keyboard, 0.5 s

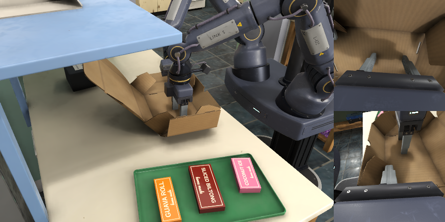R 52 513 864, 24 53 -81, -96 0 -29, 0. L 34 527 735, 0 100 0, 28 0 -96, 70. Base. Camera 542, -1 58 82, 100 1 0

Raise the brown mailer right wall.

R> a39 r27 w55 i4 q7 j8 z40
